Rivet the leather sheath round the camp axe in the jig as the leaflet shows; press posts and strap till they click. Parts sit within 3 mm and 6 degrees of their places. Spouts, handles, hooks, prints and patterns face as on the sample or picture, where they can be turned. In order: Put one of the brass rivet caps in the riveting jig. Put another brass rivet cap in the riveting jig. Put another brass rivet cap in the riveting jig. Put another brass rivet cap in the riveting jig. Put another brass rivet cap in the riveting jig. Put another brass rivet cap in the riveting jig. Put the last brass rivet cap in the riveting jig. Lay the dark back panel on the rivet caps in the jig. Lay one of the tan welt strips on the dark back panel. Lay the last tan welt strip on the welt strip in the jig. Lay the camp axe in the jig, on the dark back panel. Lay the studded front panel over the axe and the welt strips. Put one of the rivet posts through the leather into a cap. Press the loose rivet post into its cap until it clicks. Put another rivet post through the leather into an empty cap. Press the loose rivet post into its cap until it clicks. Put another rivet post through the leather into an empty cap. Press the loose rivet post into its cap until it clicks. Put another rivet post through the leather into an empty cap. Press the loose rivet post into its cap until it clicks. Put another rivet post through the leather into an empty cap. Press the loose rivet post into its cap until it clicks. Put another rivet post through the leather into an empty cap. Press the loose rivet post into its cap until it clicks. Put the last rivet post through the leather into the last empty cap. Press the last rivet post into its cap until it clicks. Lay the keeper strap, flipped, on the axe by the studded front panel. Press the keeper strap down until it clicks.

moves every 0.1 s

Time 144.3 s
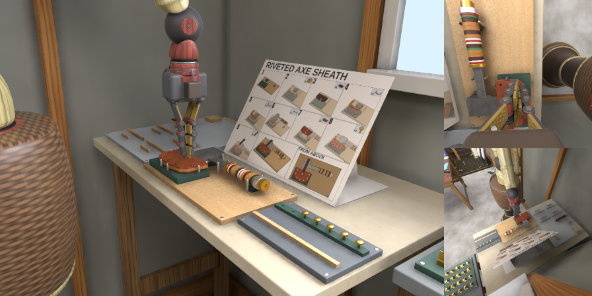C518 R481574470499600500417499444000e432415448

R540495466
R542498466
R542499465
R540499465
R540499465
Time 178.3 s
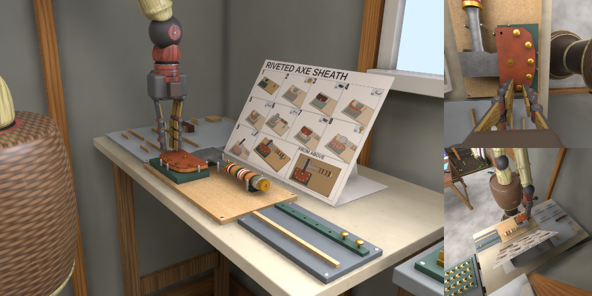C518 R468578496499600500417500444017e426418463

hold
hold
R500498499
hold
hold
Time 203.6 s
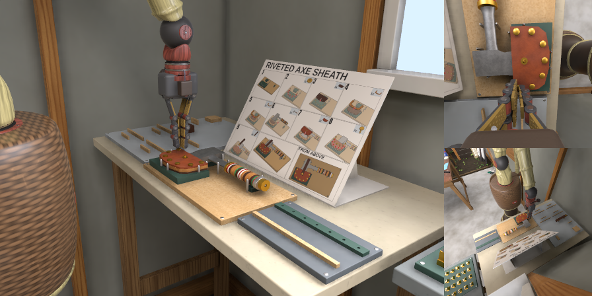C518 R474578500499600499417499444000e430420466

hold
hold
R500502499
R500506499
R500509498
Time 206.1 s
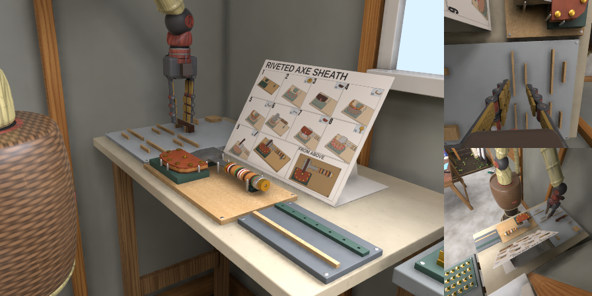C518 R470572548499600499418499443034e426427487

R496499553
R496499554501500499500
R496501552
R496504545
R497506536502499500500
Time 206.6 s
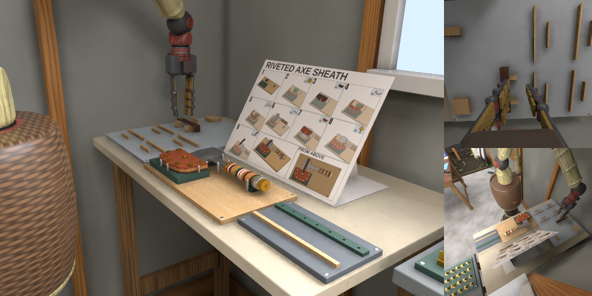C518 R468574575500600499418499443034e426439503

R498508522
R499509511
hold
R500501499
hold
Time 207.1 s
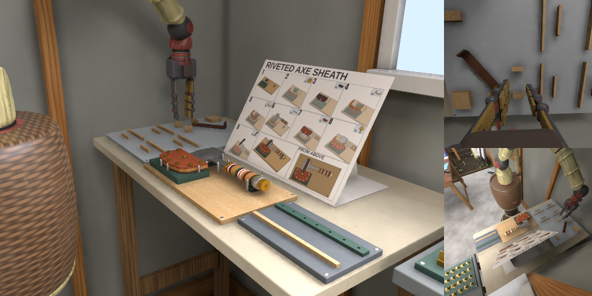C518 R468577580500600500418500443034e426444507

hold
hold
R502492500500498500497
R505487501500495500500
R512485505500490500500
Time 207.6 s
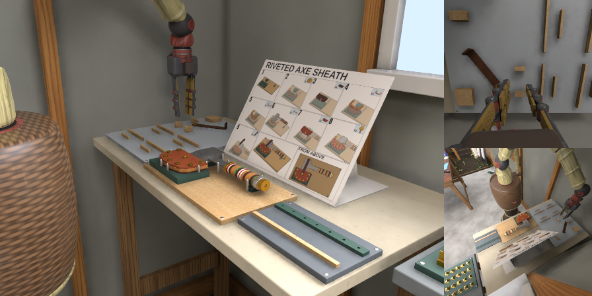C518 R469574581500600500421500439034e426444506

R519489507500485500500
R523493509500482500500
R524498510500481500500
R522504510500481500500
R520509508500481500500
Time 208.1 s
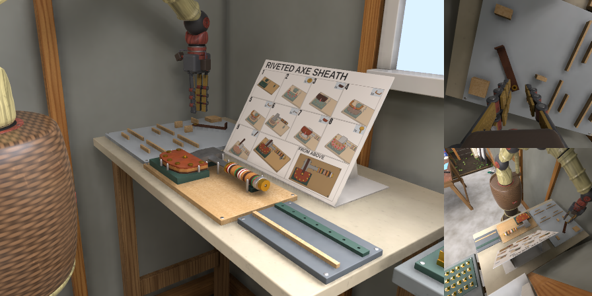C518 R481574587500600499446499416031e432450509

R515516505501481500500
R510519503501482499500
R505518501501487499500
R502514500501493500500
R500506499501497500500
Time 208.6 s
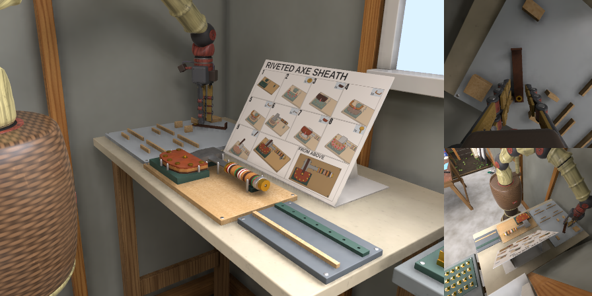C518 R486583589500600500467500406031e436459512

R500501498
hold
hold
R499502498
R499505498501500500500
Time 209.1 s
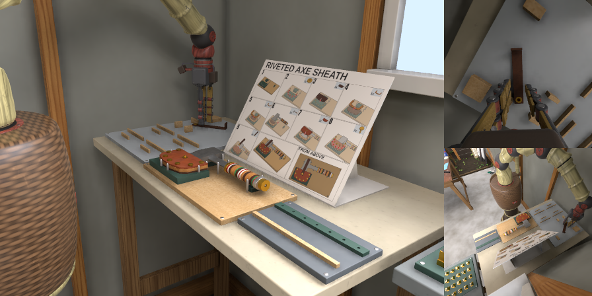C518 R486584588500600500468500405031e436460512

R499507498
R499506498501500500500
R499505498
R500502498501500500483
R500502499
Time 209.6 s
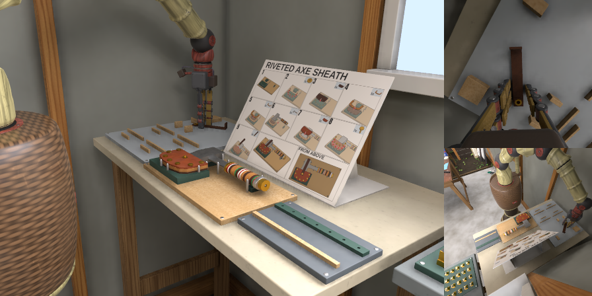C518 R485587588500600502468502405031e436461513

R500503499
hold
R500503499
hold
hold
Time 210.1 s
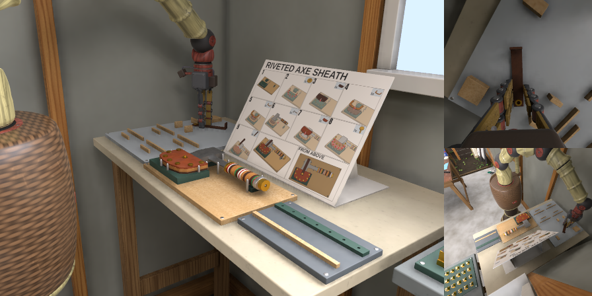C518 R485587588500600501468501405021e437462513

hold
hold
R500496498501500500504
R499487498
R499472498
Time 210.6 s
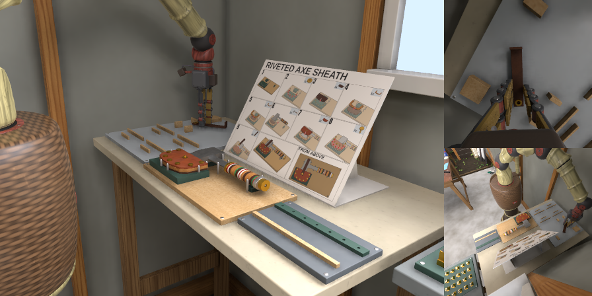C518 R485585588500600502468502405021e436460512

R499459496501501500500
R497451491505503501500
R494450484509506502500
R491454474512509503500
R487463466513510505500
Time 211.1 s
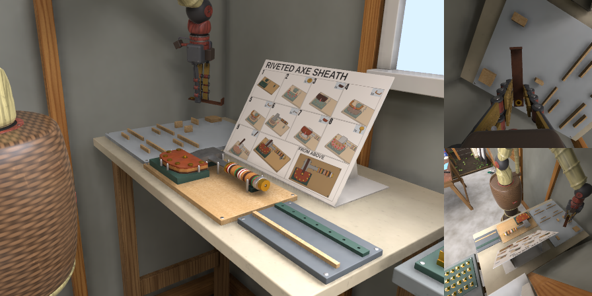C518 R482561580499599517458515410021e432438499

R484475458514510506500
R481484452514510506500
R481492448514511507500
R483495447514510508500
R488498446514510508500
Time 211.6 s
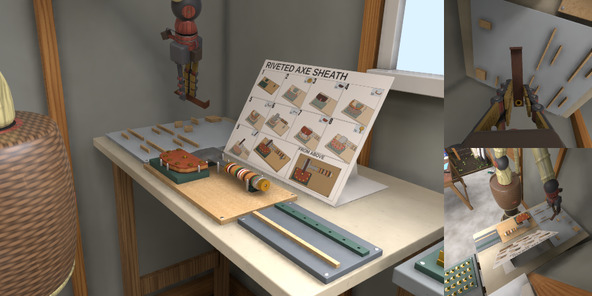C518 R473555557494591541441530425021e425420474

R492499445514510509500
R497499444514509509500
R501498445514508509500
R506498446514508510500
R509498447514508511500e519509472
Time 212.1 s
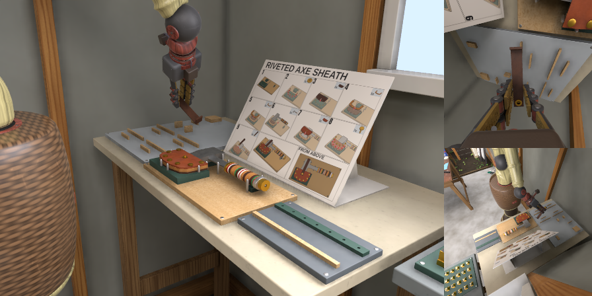C518 R473555525489573568423537448021e424420452

R513498447514508511500e525511473
R516498448514507511500e530515472
R518499448514506512500e535519471
R520498449513506512500
R520498449513505512500
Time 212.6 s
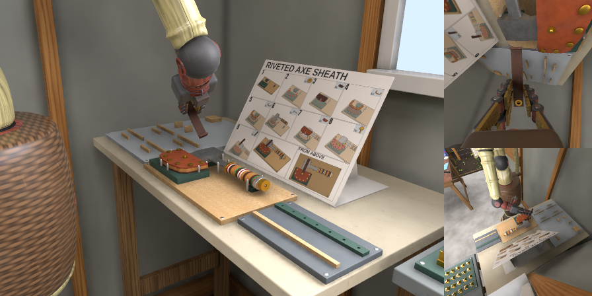C518 R483554497486550586411531468021e439428435

R520498449514505513500
R520499449514504513500
R520499450514503513500
R519501450513503514500
R519504450513502514500
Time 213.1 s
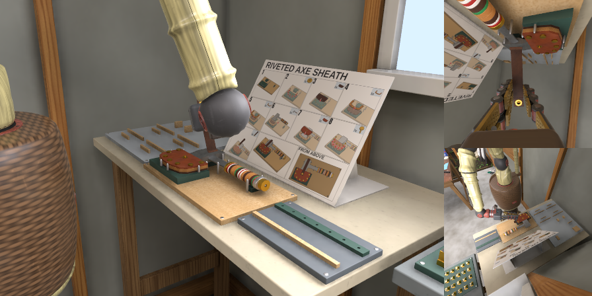C518 R493554472485525596404517480021e456444415

R518509451514501514500
R517514454513501513500
R514521463510501510500
R509525473506500507500
R504523486503499504500
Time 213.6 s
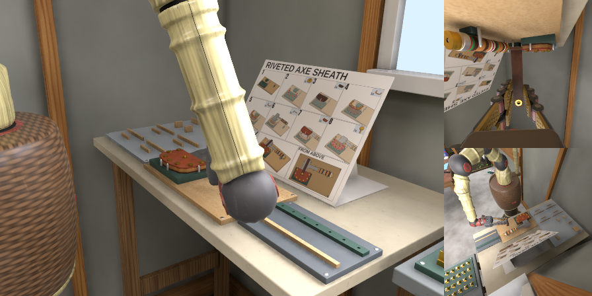C518 R501563450484502599401501484021e468468397

R501517495
R499509501
R498503501
hold
hold
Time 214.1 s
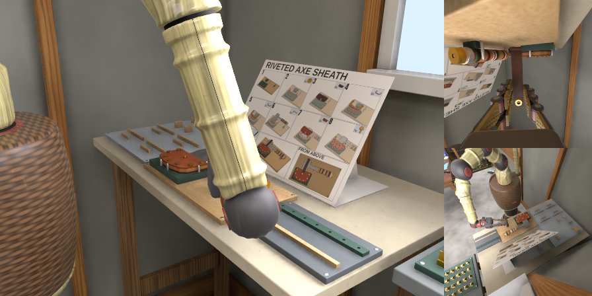C518 R502568448483501599401500483021e470473396

hold
hold
R498499502
R497499503
hold
hold
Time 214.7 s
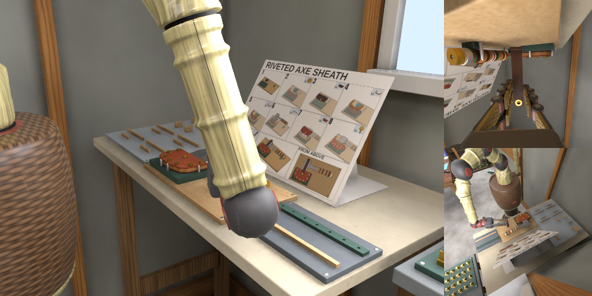C518 R502568449483501599401500483021e470473396

hold
R499500500
R499503500
R499505500
R498505500500501500500
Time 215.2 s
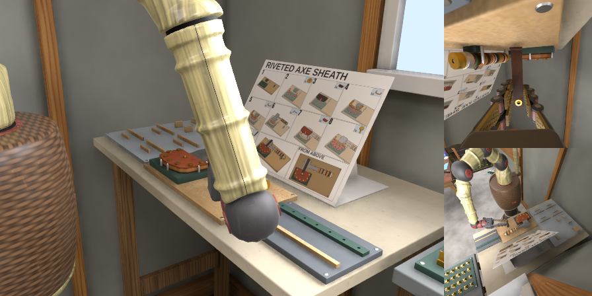C518 R502570449483501599401500483021e471475396

R498504500
R498504500
R499502500500500500500
hold
hold
R499501501499500500517
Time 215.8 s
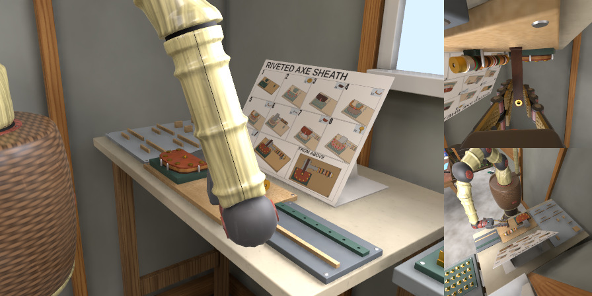C518 R502571449484500599401500484021e471477396

hold
hold
R498501500500500500500
hold
hold
hold
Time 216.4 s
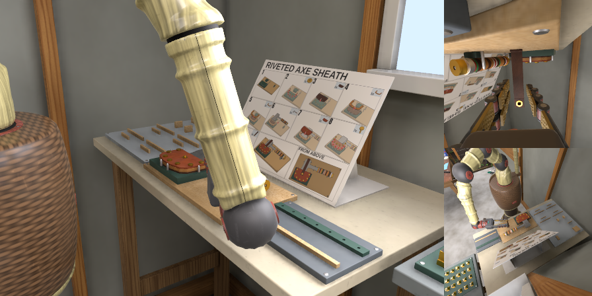C518 R502572449484500599401500484038e471477396

R498498500
hold
hold
hold
R498499501492500498500
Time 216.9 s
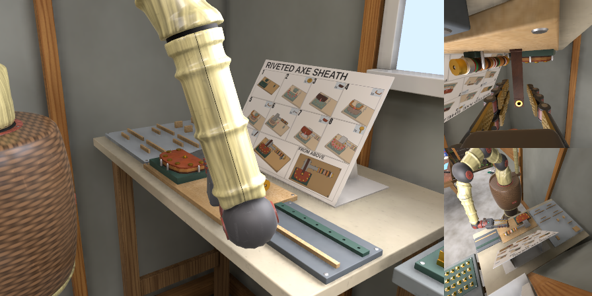C518 R502572449484500599401500484038e471477396

R498501503484500497500
R498500503480500496500
R498501503480499497500
R499501502480499497500
R499502502480500496500
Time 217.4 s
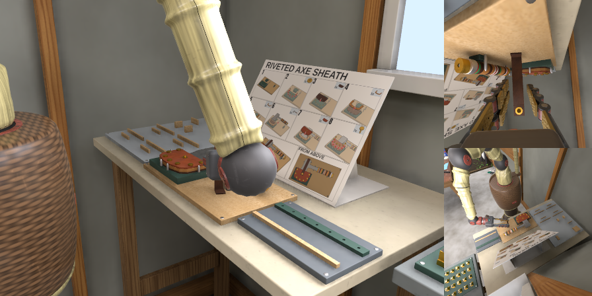C518 R501573450484530594401500484038e465459401

R498501502480500496500
R498501502480500497500
R498501502481499497500
R499501502481499496500
R499500502480500496500
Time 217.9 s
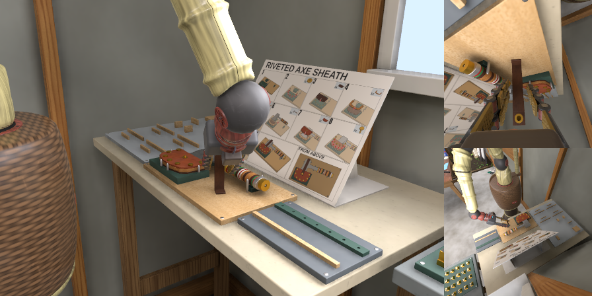C518 R501575451487562578401500484038e456442412

R498500501480500496500
R498500501480500496500
R498501502480500497500
R498501502481500497500
R499501502481499497500
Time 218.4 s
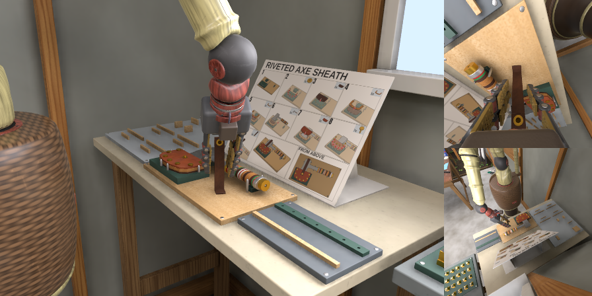C518 R501576452492586550401500484038e447430424

R499500501480499496500
R498500502480500496500
R498499502481500497500
R498499502481500497500
R499500502480499497500
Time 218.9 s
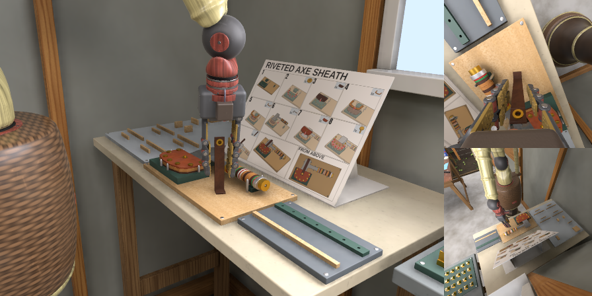C518 R501577453498599513401500484038e443423436

R498501502480499497500
R498501502481500497500
R497500501481500496500
R497500501480500496500
R498500501480500497500
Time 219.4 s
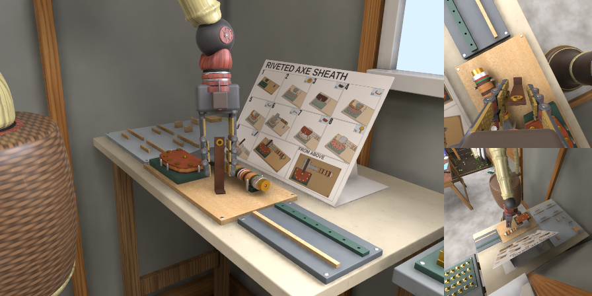C518 R501578455504597478401501483038e442424450

R499500500480500497500
R499500500480500497500
R499500500480500496500
R498500500480500496500
R498499500480500496500
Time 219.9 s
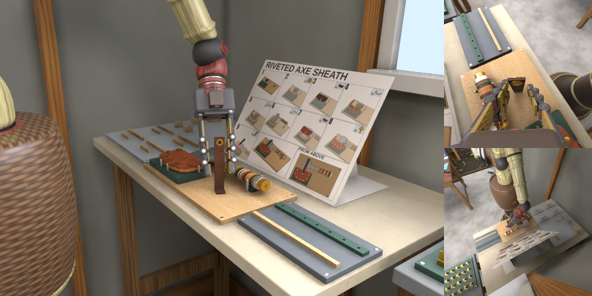C518 R501579455510583445401501484038e444434465

R498499501480500497500
R498500501480500497500
R498500500482500497500
R499499499488499498500
hold
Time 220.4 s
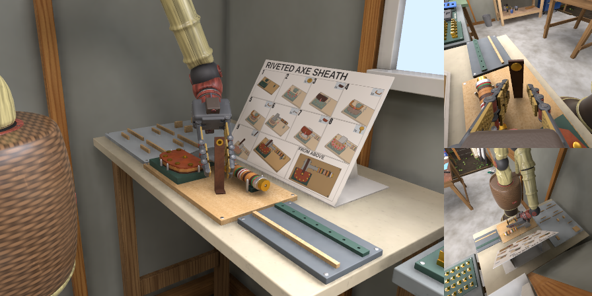C518 R500579457514561422401500483038e447447478

R499498498
hold
hold
hold
R500500499
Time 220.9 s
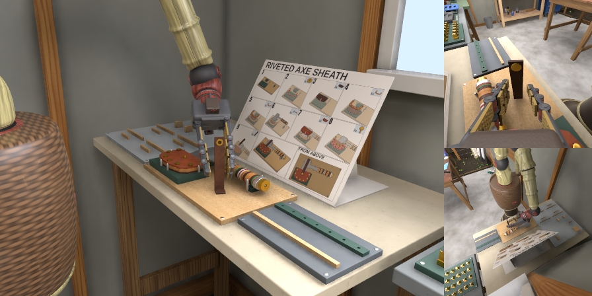C518 R500579457514560421401500483038e447447478

R500500498
R500499497
hold
hold
hold
R500499501501500500500
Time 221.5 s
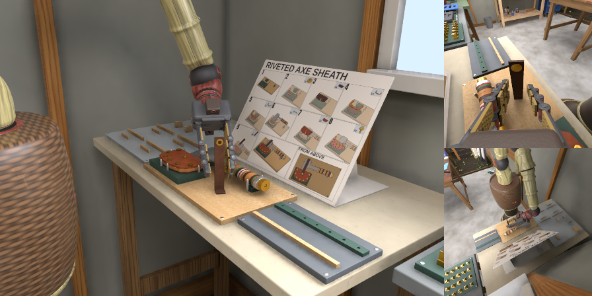C518 R500579456514560421401500483038e448448478

R499499502502500500476
R499498502502500500500
hold
R500499499
hold
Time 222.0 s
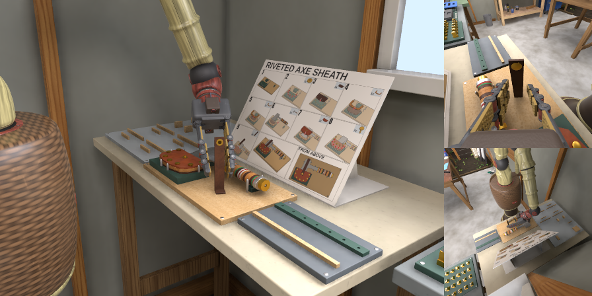C518 R500579457514562423401501483037e447447478

hold
hold
hold
hold
hold
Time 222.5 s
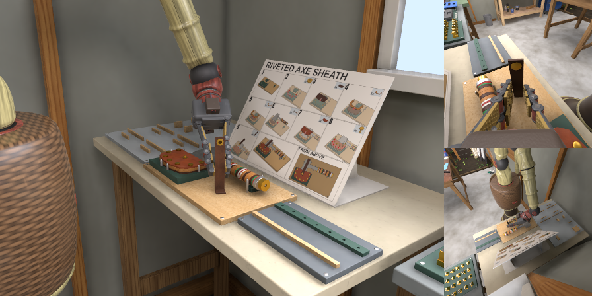C518 R500579457514562423401501483021e447447478

R499498499500500500493
R499498499500500500504
hold
R500499499
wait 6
R499498499
hold
hold
hold
R499493498501500500500
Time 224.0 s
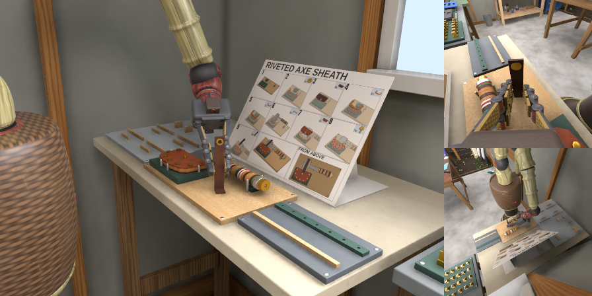C518 R500579457514562423401500483021e447447478

R499487498503500501500
R500487499508499504500
R500490498513499508500
R500493498516499510500
R500494497517498510500
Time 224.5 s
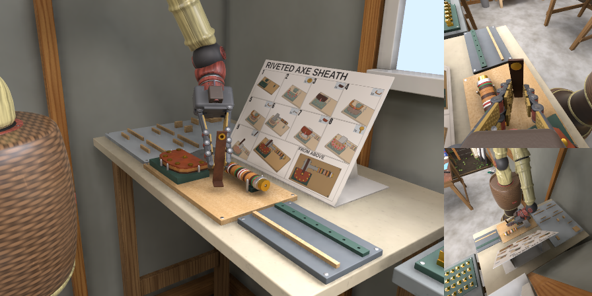C518 R500574457508575435402494481021e444436469

R500495496517498509500
R500494496517498509500
R500495496517498509500
R500496495518498509500
R500497495518497508500
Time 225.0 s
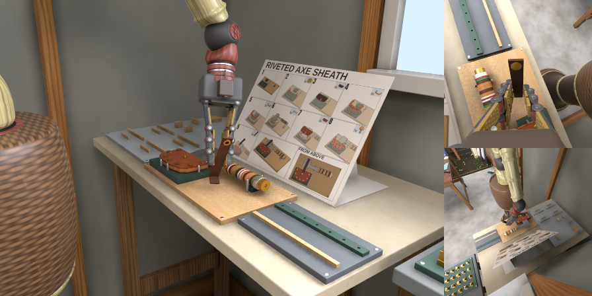C518 R500573455497592462405485473021e443427455

R500497494517497508500
R499498494517497508500
R500499495518497508500
R499500495518497508500
R499501495518497507500
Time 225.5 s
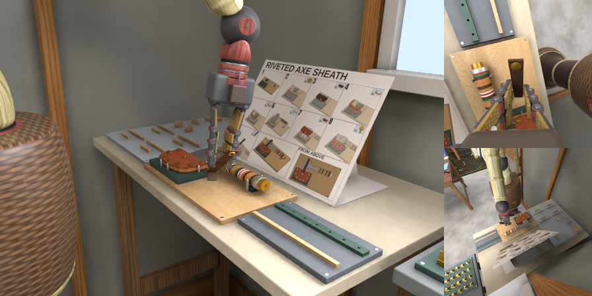C518 R501573452484598493409483462021e446424443

R499503497518497507500
R498504498518497506500
R498504500518497506500
R498504501518497506500
R498505501518497506500
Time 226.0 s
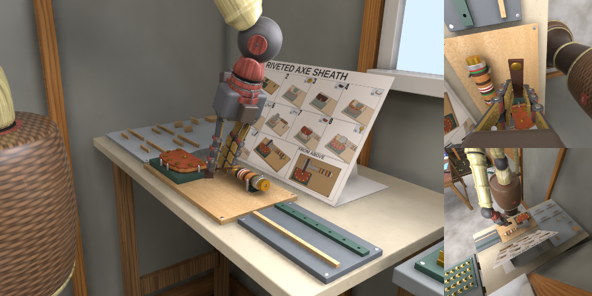C518 R501575451472593524413487452021e454429432

R497505501518497506500
R497504502519498505500
R498504502519498505500
R498505501518498504500
R498507501517498504500
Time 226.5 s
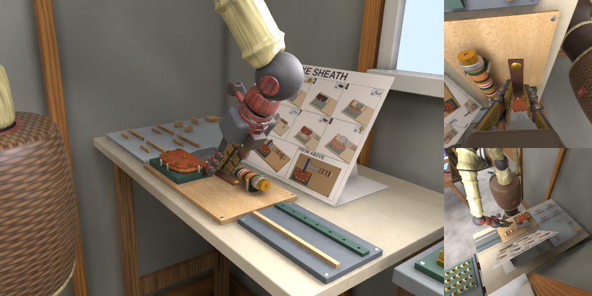C518 R501578452462577552417496445021e464441421

R498510501511499502500
R498513501
R498511500
R498507500499500500513
hold
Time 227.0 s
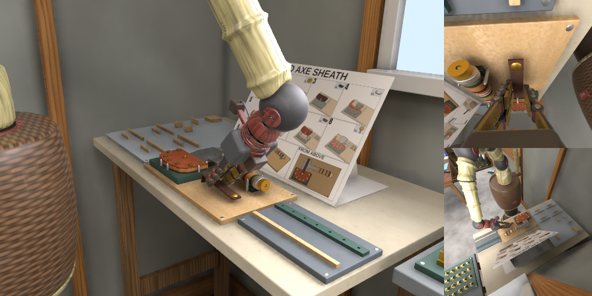C518 R500584452460571558417500444021e469449418

R499500500
hold
hold
hold
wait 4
R498498501
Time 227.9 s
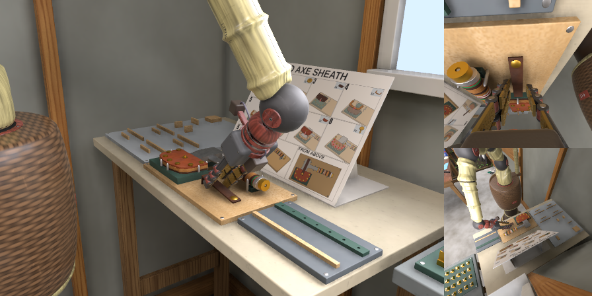C518 R500585452460571558417500444034e469450418

hold
R498498501
hold
hold
R499492500
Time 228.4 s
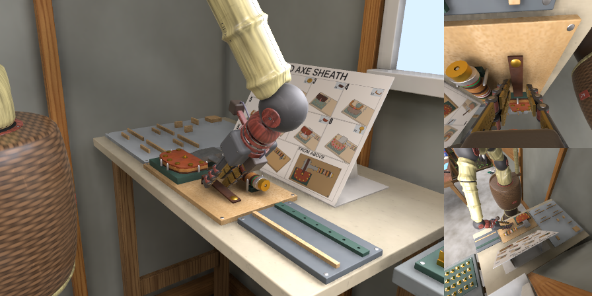C518 R500585452460571558417500444034e469449419

R499485500
R499480500
R498479500500499499500
R499484500502495495500
R499492500504490491500
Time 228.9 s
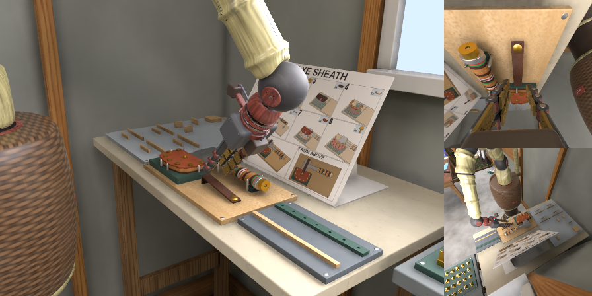C518 R500577452461572558419503441034e465443419

R499496500504487489500
R499497500504486488497
R499497500504486487500
R499497500504486487500
R499497499504486488500
